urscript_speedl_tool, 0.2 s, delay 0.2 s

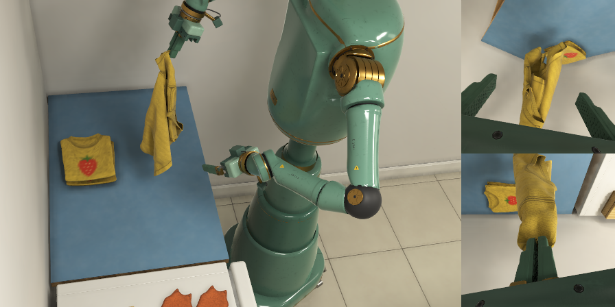R -67 1039 1342, -37 91 -21, 48 0 -88, 3. L 98 1284 1165, -55 58 60, -74 -1 -67, 110. Base. Camera 1620, 7 73 68, 100 -10 0

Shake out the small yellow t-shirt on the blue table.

speedl(in_tool([-0.007, -0.004, 0.003, 0.09, 0.02, 0.22]), a=5) # right
rq_move(255) # right
speedl(in_tool([0.000, 0.000, 0.000, 0.00, 0.00, 0.00]), a=5) # left
rq_move(0) # left
set_base([0.000, 0.000, 0.00])
